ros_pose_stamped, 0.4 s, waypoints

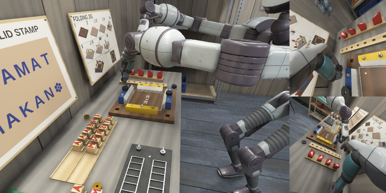R 716 -461 210, 0 1 -100, 49 87 1, 119, tips 22 -35 139, 30 150 140, 6 151 141. L 869 -180 101, 26 5 -96, -17 98 0, 14, tips 21 -33 153, 23 -81 155, 9 -54 80. Camera 893 695 479, -14 -86 -50, -99 15 1
right_pose: {position: {x: 0.7159, y: -0.4608, z: 0.2103}, orientation: {x: -0.252, y: -0.968, z: -0.005, w: 0.000}}
right_gripper: {position: 0.1190}
right_thumb: {thumb_x: 0.0215, thumb_y: -0.0352, thumb_z: 0.1393}
right_index: {index_x: 0.0297, index_y: 0.1499, index_z: 0.1396}
right_middle: {middle_x: 0.0058, middle_y: 0.1511, middle_z: 0.1408}
left_pose: {position: {x: 0.8690, y: -0.1802, z: 0.1015}, orientation: {x: -0.086, y: 0.987, z: 0.013, w: 0.134}}
left_gripper: {position: 0.0140}
left_thumb: {thumb_x: 0.0212, thumb_y: -0.0331, thumb_z: 0.1531}
left_index: {index_x: 0.0230, index_y: -0.0809, index_z: 0.1550}
left_middle: {middle_x: 0.0090, middle_y: -0.0541, middle_z: 0.0803}

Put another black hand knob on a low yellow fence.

right_pose: {position: {x: 0.7157, y: -0.4612, z: 0.2101}, orientation: {x: -0.253, y: -0.967, z: -0.002, w: 0.001}}
right_thumb: {thumb_x: 0.0214, thumb_y: -0.0354, thumb_z: 0.1390}
right_index: {index_x: 0.0297, index_y: 0.1494, index_z: 0.1394}
left_pose: {position: {x: 0.7796, y: -0.1752, z: 0.1086}, orientation: {x: -0.169, y: 0.977, z: 0.023, w: 0.128}}
left_gripper: {position: 0.0000}
left_thumb: {thumb_x: 0.0220, thumb_y: -0.0430, thumb_z: 0.1511}
left_index: {index_x: 0.0241, index_y: -0.0714, index_z: 0.1529}
left_middle: {middle_x: 0.0090, middle_y: -0.0551, middle_z: 0.0786}
